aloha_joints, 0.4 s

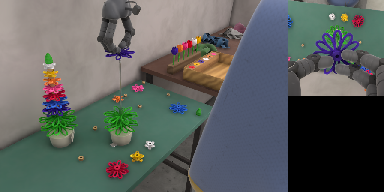R joints 129 13 -104 115 -69 33 88, 580 89 385, -1 -1 -100, -26 97 0, 8, tips 0 -16 159, 15 19 161, -15 9 159. Torso joints 591. Camera -119 553 674, 67 -56 -49, -63 -78 3
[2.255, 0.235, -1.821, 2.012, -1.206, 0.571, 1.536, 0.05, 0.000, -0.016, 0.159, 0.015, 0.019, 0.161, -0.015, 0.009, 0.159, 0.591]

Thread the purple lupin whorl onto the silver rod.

[2.234, 0.233, -1.827, 2.022, -1.200, 0.543, 1.545, 0.00, 0.000, -0.014, 0.157, 0.015, 0.014, 0.158, -0.015, 0.009, 0.159, 0.591]
